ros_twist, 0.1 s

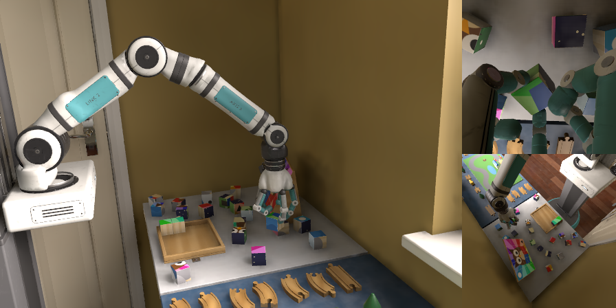R 679 -50 96, 1 1 -100, 63 -78 0, 37, tips 0 -31 147, 26 -8 108, 14 20 147, -14 20 148, -25 -8 108. Base. Camera 258 -1185 631, 24 93 -27, 96 -26 -6

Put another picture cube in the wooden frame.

twist: {linear: {x: -0.242, y: 0.110, z: 0.064}, angular: {x: 0.22, y: 0.05, z: -0.45}}
gripper: {position: 0.022}
thumb: {thumb_x: 0.000, thumb_y: 0.000, thumb_z: 0.000}
index: {index_x: 0.000, index_y: 0.000, index_z: 0.000}
middle: {middle_x: 0.000, middle_y: 0.000, middle_z: 0.000}
ring: {ring_x: 0.000, ring_y: 0.000, ring_z: 0.000}
little: {little_x: 0.000, little_y: 0.000, little_z: 0.000}
cmd_vel: {linear: {x: 0.000, y: 0.000}, angular: {z: 0.00}}
